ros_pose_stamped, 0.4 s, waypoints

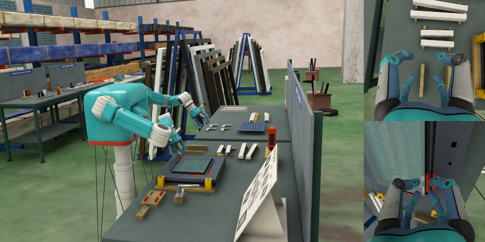R 353 -25 90, 34 -2 -94, -62 75 -24, 28, tips 0 -21 123, 20 0 123, 0 21 123, -21 0 123. L 441 339 177, 58 -1 -81, 57 -70 42, 60, tips 0 37 123, 37 0 123, 0 -36 123, -37 0 123. Base. Camera 772 -1847 712, -21 95 -22, 98 20 -5
right_pose: {position: {x: 0.3526, y: -0.0249, z: 0.0899}, orientation: {x: -0.346, y: 0.922, z: -0.071, w: 0.156}}
right_gripper: {position: 0.0278}
right_thumb: {thumb_x: 0.0000, thumb_y: -0.0206, thumb_z: 0.1230}
right_index: {index_x: 0.0204, index_y: 0.0000, index_z: 0.1231}
right_middle: {middle_x: 0.0000, middle_y: 0.0206, middle_z: 0.1235}
right_ring: {ring_x: -0.0206, ring_y: 0.0000, ring_z: 0.1231}
left_pose: {position: {x: 0.4414, y: 0.3387, z: 0.1767}, orientation: {x: 0.879, y: 0.366, z: 0.280, w: 0.123}}
left_gripper: {position: 0.0597}
left_thumb: {thumb_x: 0.0000, thumb_y: 0.0368, thumb_z: 0.1230}
left_index: {index_x: 0.0366, index_y: 0.0000, index_z: 0.1232}
left_middle: {middle_x: 0.0000, middle_y: -0.0363, middle_z: 0.1232}
left_ring: {ring_x: -0.0367, ring_y: 0.0000, ring_z: 0.1232}
base: {forward: 0.0000, left: 0.0000, turn_left: 0.000}

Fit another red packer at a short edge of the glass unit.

right_pose: {position: {x: 0.3544, y: -0.0256, z: 0.0763}, orientation: {x: -0.346, y: 0.921, z: -0.073, w: 0.163}}
right_gripper: {position: 0.0276}
right_thumb: {thumb_x: 0.0000, thumb_y: -0.0207, thumb_z: 0.1230}
right_index: {index_x: 0.0203, index_y: 0.0000, index_z: 0.1230}
right_middle: {middle_x: 0.0000, middle_y: 0.0207, middle_z: 0.1234}
right_ring: {ring_x: -0.0207, ring_y: 0.0000, ring_z: 0.1231}
left_pose: {position: {x: 0.4415, y: 0.3387, z: 0.1767}, orientation: {x: 0.879, y: 0.366, z: 0.280, w: 0.123}}
left_gripper: {position: 0.0599}
left_thumb: {thumb_x: 0.0000, thumb_y: 0.0372, thumb_z: 0.1231}
left_index: {index_x: 0.0368, index_y: 0.0000, index_z: 0.1235}
left_middle: {middle_x: 0.0000, middle_y: -0.0367, middle_z: 0.1232}
left_ring: {ring_x: -0.0371, ring_y: 0.0000, ring_z: 0.1234}
base: {forward: 0.0002, left: 0.0000, turn_left: 0.000}
